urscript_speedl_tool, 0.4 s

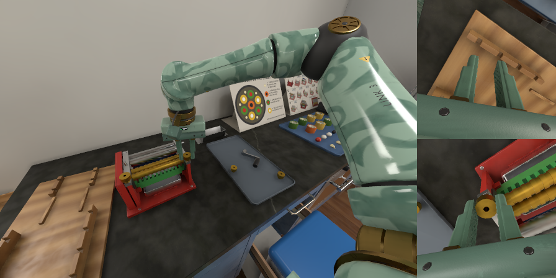R -67 283 327, 0 100 0, -99 0 -17, 23. L -447 289 13, -1 100 -1, -70 0 72, 22. Base. Head -29 34. Camera 1349, 0 57 82, 100 0 0

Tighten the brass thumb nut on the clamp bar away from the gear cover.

speedl(in_tool([0.000, 0.000, 0.000, 0.00, 0.00, 0.00]), a=5) # right
rq_move(224) # right
speedl(in_tool([0.000, 0.000, 0.000, 0.00, 0.00, 0.00]), a=5) # left
rq_move(205) # left
set_base([0.000, 0.000, 0.000])
set_head([0.00, 0.00])
